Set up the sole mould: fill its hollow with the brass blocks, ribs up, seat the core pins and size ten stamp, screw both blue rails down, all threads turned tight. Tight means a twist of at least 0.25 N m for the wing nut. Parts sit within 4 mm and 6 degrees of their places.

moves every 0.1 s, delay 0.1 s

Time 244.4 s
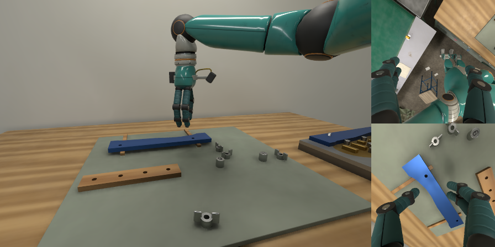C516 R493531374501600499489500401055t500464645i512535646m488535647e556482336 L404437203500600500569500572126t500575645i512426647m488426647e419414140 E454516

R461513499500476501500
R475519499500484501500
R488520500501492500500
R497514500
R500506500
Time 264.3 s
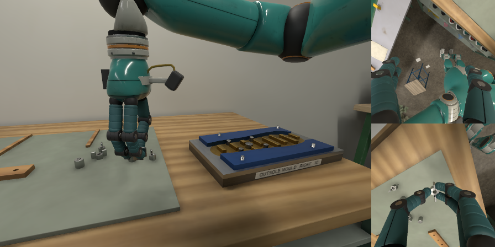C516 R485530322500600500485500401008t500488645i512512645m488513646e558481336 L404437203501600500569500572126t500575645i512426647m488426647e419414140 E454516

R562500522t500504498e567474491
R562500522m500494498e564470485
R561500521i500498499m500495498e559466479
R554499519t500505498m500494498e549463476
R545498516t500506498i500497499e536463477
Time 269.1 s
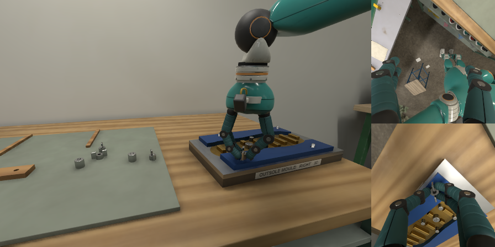C516 R531539336500600499412500548007t500487645i512511645m488512646e600455321 L404437203500600500569500572126t500575645i512426647m488426647e419414140 E454516

R500495503t500510496
R500494503t500508497i500496498m500492497
Rt500506497i500497498m500494497
Rt500505498i500498499m500495498
Rt500504498i500498499m500496498
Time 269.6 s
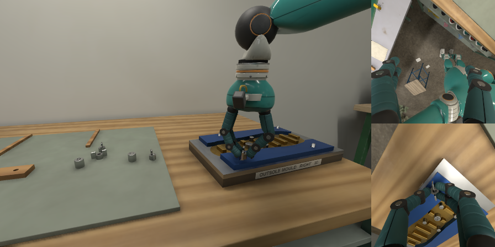C516 R531538336500600499412501548008t500487645i512512646m488512646e600455321 L404436203500600500569500572126t500575645i512426647m488426647e419414140 E454516

hold
Ri500498499m500495498
Rt500502500m500496499
Rt500503500
Rt500502500i500499500
R500500500t500501499m500498499
R500499500t500500499i500501500m500500499
R500496500t500498500i500502500m500501500
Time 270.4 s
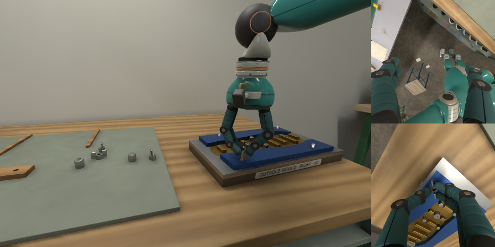C516 R531537336500600499412500548006t500488645i512511645m488512647e600454320 L404437203500600500569500572126t500575645i512426647m488426647e419414140 E454516

R500491500t500497500i500504500m500503500
R498489499500496502500t500495500i500505500m500504500
R494490497500490503500t500491500i500509501m500509500
R488492495500482505500t500484501i500517501m500516500
R482493493500473508500t500477501i500524501m500522500
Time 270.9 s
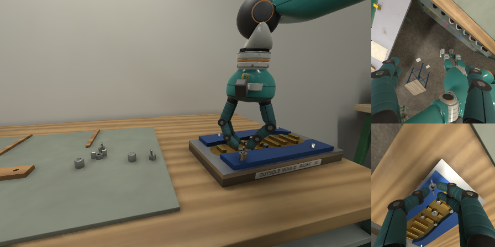C516 R529533336497600499408498539021t500481645i512518646m488519646e601452319 L404437203500600500569500572126t500575645i512426647m488426647e419414140 E454516

R479493492501467510500t500474501i500527501m500526500
R479493491502467511500t500472500i500528500m500528500
R483494493502473509500t500472500i500528500m500528500
R488496495502482506500t500472499i500527500m500528500
R493498498501490503500m500516500
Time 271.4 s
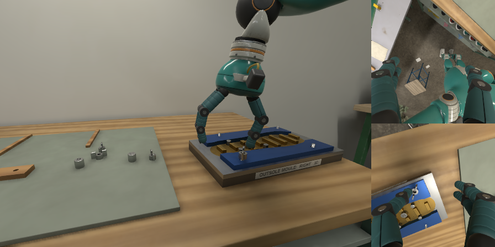C516 R520529332482598496402482490094t500444646i512555647m488555647e601451319 L404437203500600500569500572126t500575645i512426647m488426647e419414140 E454516

Ri500509499m500510499
R499500500500499501500
Rt500499500i500501500
Ri500501500
hold
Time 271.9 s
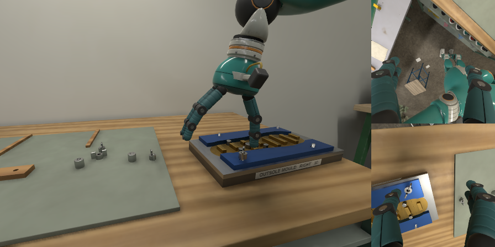C516 R518529331479598495404479481126t500425645i512574647m488574647e601451319 L404437203500600500569500572126t500575645i512426647m488426647e419414140 E454516

hold
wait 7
R500506499
R500513499
R499516499
R498515498
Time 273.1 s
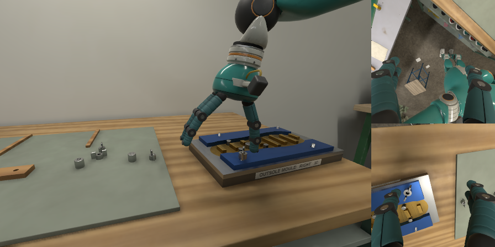C516 R518532331479598495404479481126t500425645i512574647m488574647e600453320 L404437203500600500569500572126t500575645i512426647m488426647e419414140 E454516

R495511495
R491506491
R487502493e492511508
R485500497
R486500503
